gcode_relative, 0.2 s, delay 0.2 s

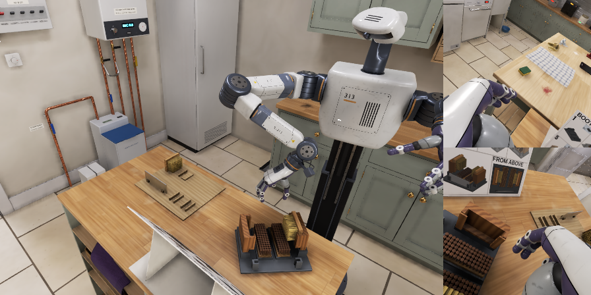R 430 -186 185, 0 7 -100, 50 -86 -6, 68, tips 15 5 124, 24 89 126, 6 88 125, -10 40 63, -22 40 58. L 505 140 494, 46 -68 -57, -76 -63 15, 96, tips 15 12 123, 21 -106 124, 4 -106 125, -13 -107 122, -28 -104 102. Base. Camera 1189 -3 867, -75 -40 -53, -49 87 3

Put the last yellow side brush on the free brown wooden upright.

T1 G91 G1 X-12.3 Y-52.7 Z-3.9 A-1.8 B-3.3 C-4.2 S68.1
T1 M100 (ring) 0.0 0.2 1.0
